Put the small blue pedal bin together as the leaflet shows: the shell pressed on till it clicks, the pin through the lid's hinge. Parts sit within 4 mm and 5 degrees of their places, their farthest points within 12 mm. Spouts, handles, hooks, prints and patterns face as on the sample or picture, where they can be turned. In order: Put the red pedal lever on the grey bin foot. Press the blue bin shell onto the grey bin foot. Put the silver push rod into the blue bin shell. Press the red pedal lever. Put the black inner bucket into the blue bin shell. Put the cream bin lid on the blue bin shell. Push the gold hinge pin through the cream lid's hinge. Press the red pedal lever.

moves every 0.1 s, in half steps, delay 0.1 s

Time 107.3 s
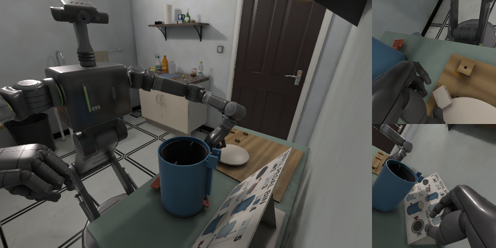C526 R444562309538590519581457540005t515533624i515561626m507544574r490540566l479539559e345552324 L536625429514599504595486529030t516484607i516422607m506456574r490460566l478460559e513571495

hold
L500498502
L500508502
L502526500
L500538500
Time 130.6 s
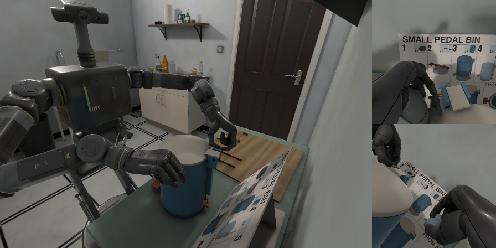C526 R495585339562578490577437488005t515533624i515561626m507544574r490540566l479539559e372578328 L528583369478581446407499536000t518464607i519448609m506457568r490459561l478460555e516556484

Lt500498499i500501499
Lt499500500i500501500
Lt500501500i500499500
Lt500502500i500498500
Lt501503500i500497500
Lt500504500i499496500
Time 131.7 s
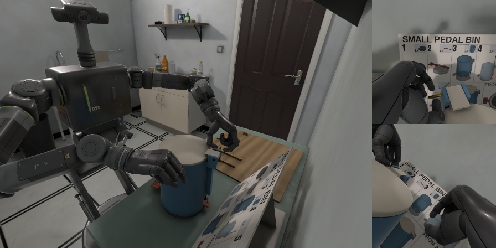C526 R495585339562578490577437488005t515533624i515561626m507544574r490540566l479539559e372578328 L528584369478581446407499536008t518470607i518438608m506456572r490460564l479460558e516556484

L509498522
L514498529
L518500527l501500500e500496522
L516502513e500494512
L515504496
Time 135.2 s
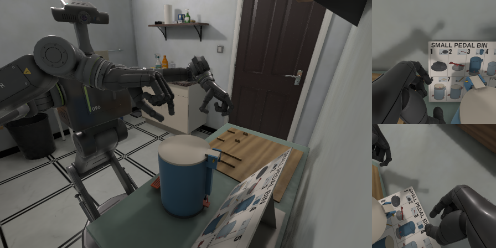C526 R487537346551586491585452522005t515532624i515561626m507544574r490540566l479539559e376543323 L526565399478581446407500537029t516484607i516422608m506457574r490460566l479461559e514548511

R449482579489484506500
R446520583487484506500
R451550579487484506500
R458564572489484506500
R462568571487482508500
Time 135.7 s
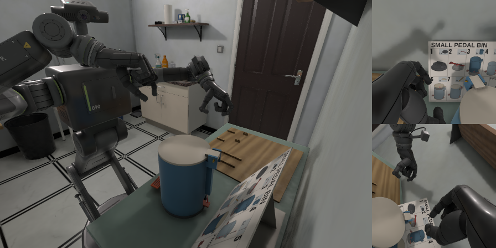C526 R474536366547587488583461540005t515533624i515561626m507544574r490540566l479539559e373538323 L526565399478581446407500537029t516484607i516422608m506457574r490460566l479461559e514547511

R464574571485480508500
R471576566485480506500
R489584559485478506500e522520502
R507592548483476505500
R517596533481478503500
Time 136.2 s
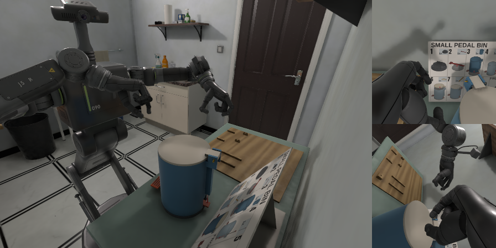C526 R467557384545588484575473560005t515533624i515561626m507544574r490540566l479539559e376543323 L526565399478581446407500537029t516484607i516422608m506457574r490460566l479461559e514547511

R519600523484478501500
R510604514484480501500
R501606508484482501500
R491604505486482500500
R486604500486482498500e481546503
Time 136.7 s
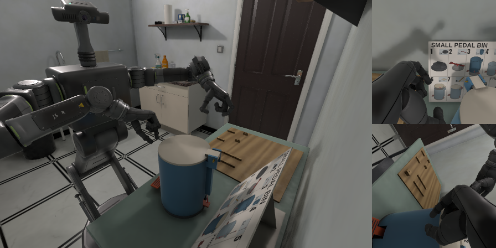C526 R471586390546586478562486577005t515533624i515561626m507544574r490540566l479539559e382556324 L527565399478581446407499537029t516484607i516422608m506457574r490460566l479461559e514547511

R493606495484482497500
R504604490484482499500
R505600493486482500500
R503584496488484498500
R498548500492490497500
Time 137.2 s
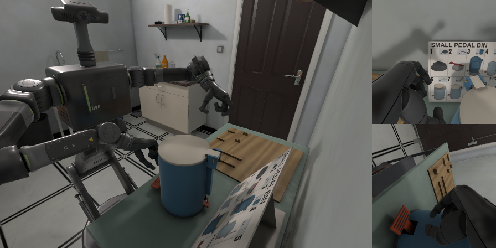C526 R471615388551582475548498588005t515533624i515561626m507544574r490540566l479539559e379568326 L526565399478581446407500537029t516484607i516422608m506457574r490460566l479461559e514547511

R496514499
hold
hold
R500516500500502502500
R500534500
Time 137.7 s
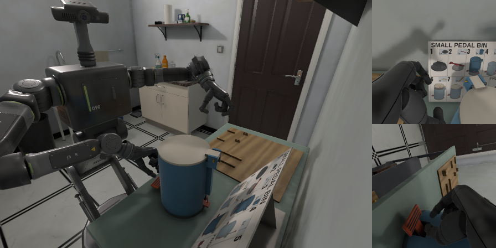C526 R471621388553581474544500590005t515533624i515561626m507544574r490540566l479539559e379571326 L526565399478581446407500537029t516484607i516422608m506457574r490460566l479461559e514547511

R498534500
R498524498
R498518500
R496512501
R494510501
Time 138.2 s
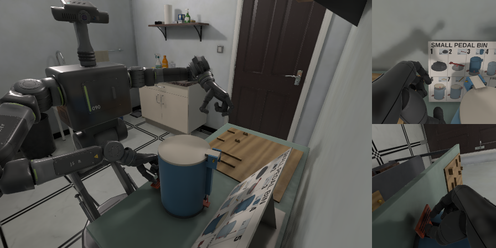C526 R471629388552581474544501590005t515533624i515561626m507544574r490540566l479539559e379576328 L526565399478581446407499537029t516484607i516422608m506457574r490460566l479461559e514547511

R492508499
R494504499
R494498501
hold
R498492502
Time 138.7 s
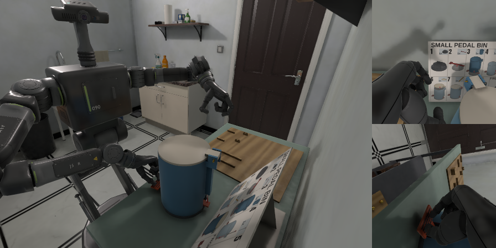C526 R470631388552581474544501590005t515533624i515561626m507544574r490540566l479539559e378577328 L526565399478581446407500537029t516484607i516422608m506457574r490460566l479461559e514547511

R498488502
R498484502
R494474501
R489464504
R483454507
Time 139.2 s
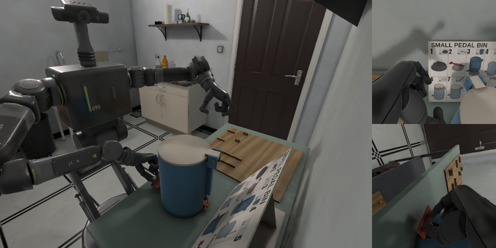C526 R469628388552581474544501590005t515533624i515561626m507544574r490540566l479539559e378575327 L526565399478581446407499537029t516484607i516422608m506457574r490460566l479461559e514547511

R480450509
R487468506
hold
R498498500
hold
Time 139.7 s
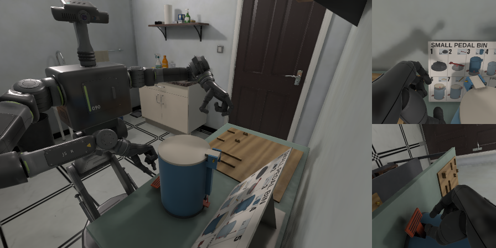C526 R466619389552581474544501590005t515533624i515561626m507544574r490540566l479539559e377571326 L526565399478581446407500537029t516484607i516422608m506457574r490460566l479461559e514547511

Rt500497501i500503500
R504504499502500502500t500492501i500509500
R509512497t500487500i500514499e512496500
R511516496504502503500t500483500i499517500
R513518494503502505500t500482500i499518500
R513518494501502504500t500484500i500515500
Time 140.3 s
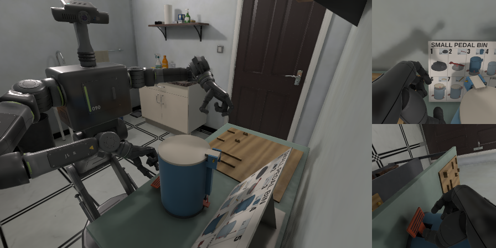C526 R468622389551582475545500589024t515521625i515574625m507544575r490540566l479539559e378571326 L526565399478581446407499537029t516484607i516422608m506457574r490460566l479461559e514548511

R511516496502502502500
R505510497
hold
R498498500500500500500
hold
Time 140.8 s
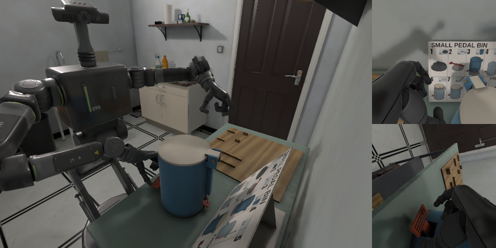C526 R471625388548584475546500589047t515504625i515589625m507544575r490540566l479539559e380572327 L526565399478581446407500537029t516484607i516422608m506457574r490460566l479461559e514547511

R498500500
R500514502
R502528502
R502530502
R500524500
R498514500
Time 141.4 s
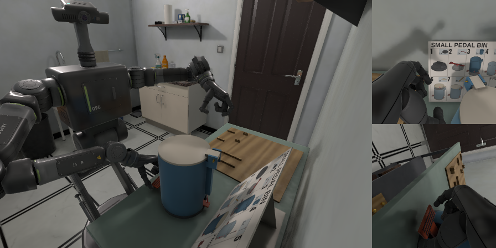C526 R472631388548584475546500589047t515504625i515589625m507544575r490540566l479539559e381575328 L526565399478581446407499537029t516484607i516422608m506457574r490460566l479461559e514547511

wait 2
Rt500502500i500497500
Rt500504500i500495500
Ri500495500
Rt500504500i500495500
Rt500504500i500495500
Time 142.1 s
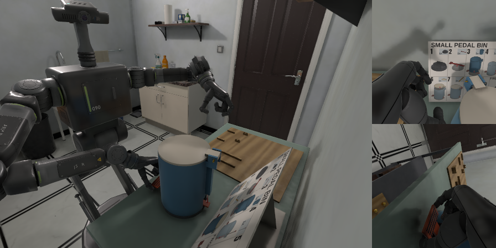C526 R472632388548584475546500589042t515507625i515584625m507544575r490540566l479539559e381576328 L526565399478581446407499537029t516484607i516422608m506457574r490460566l479461559e514547511

Ri500495500
Rt500499500i500499500
R498498500500500502500t500504500i500495500m500500499r500500499
Rt501510499i501490499m500500497r500500497l500500497
Rt501514499i501488499
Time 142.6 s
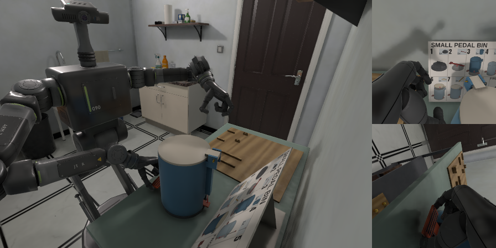C526 R472632388548584475546500589039t515509625i515580625m507544574r490540566l479539559e381576328 L526565399478581446407500537029t516484607i516422608m506457574r490460566l479461559e514547511

Rm500500497r500500497l501500497
R496500501t501514499i501486498m500500497r500500497l501501498
R493504503m500500497l501501498
R494506501m500500497r500500497l500500498
R494506501m500500497l500500498
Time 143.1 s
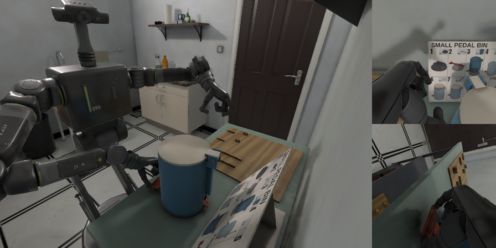C526 R471633388548584475546500589037t515510624i515580625m507544569r491540561l479540555e381576328 L527565399478581446407499537029t516484607i516422608m506457574r490460566l479461559e514547511

Rm500500497r499500497l500500498
hold
Rm500500497r500501498l500501498
hold
Rt502511499i501490499r500501499
Rt500504500i500497500m500500501r500499500l500500501
Rt500499500i500501500m500500502r500499501l500499501
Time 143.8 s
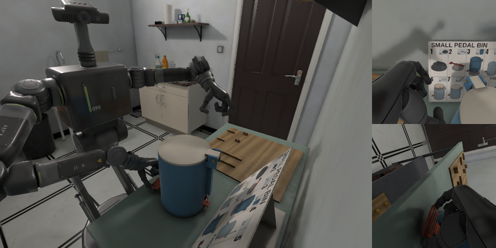C526 R471634388548584475546500589038t514510624i515580625m507544564r490541558l478541552e380577328 L526565399478581446407499537029t516484607i516422608m506457574r490460566l479461559e514547511

Rt500499500i500501500
Rt500498500i500502500
Rt500498500i500502500
Rt501495500i500507500m500500501r500500501l500500501
Rt501496500i500506500m500499505r500500502l500500502
R498498500t501499500m500500506r499501504l501499505
Rm500500506r500500504
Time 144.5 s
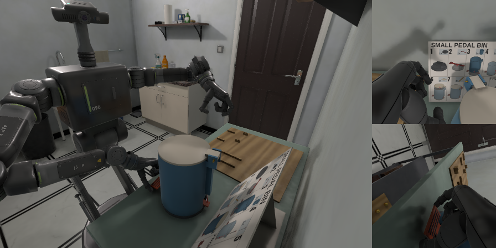C526 R471634388547584475546500589047t514504624i515588625m507543569r490540560l478540554e380577328 L526565399478581446407500537029t516484607i516422608m506457574r490460566l479461559e514547511

R498496500r500500504l501499504
R498486500m500500502r500499503l500500502
R498474502r500500502l500500502
R493462503r500500502
R489452506m500500501
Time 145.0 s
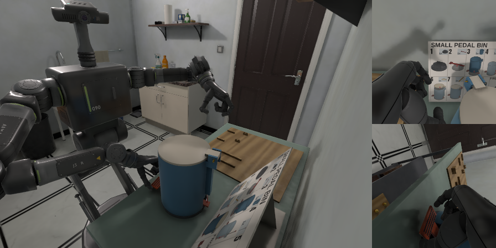C526 R471630388548584475546500589046t515505624i515588625m507544573r490540565l479539559e380576328 L526565399478581446407499537029t516484607i516422608m506457574r490460566l479461559e514547511

R482446511
R476446512
R483464507
hold
hold
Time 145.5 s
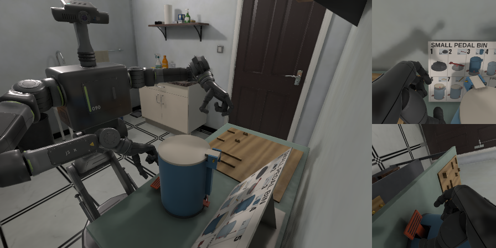C526 R467619390548584475546500589046t515505624i515588625m507544574r490540566l479539560e379570326 L526565399478581446407500537029t516484607i516422608m506457574r490460566l479461559e514547511

hold
hold
R482474489
R466450474500500498500
R468438458
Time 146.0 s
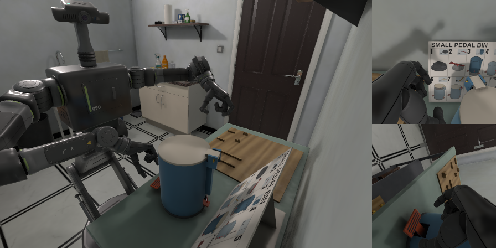C526 R465615388548584475546500589046t515505624i515588625m507544574r490540566l479539560e378569325 L527565399478581446407499537029t516484607i516422608m506457574r490460566l479461559e514547511

R477440454
R466446470498500500500
R450458494e450466494
R463476504500500500500
hold
